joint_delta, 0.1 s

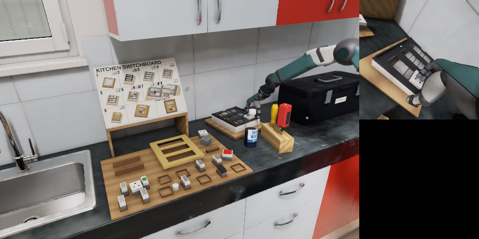R joints 83 60 65 23 1, 156 -711 91, 0 8 -100, 10 -99 -8, 53, tips 15 12 124, 21 79 125, 4 80 125. Torso joints 698. Base. Camera 1013 243 652, -35 -84 -42, -91 41 -6

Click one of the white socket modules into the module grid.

R501476505532497504t500500500i500504501m501504501 B500500500
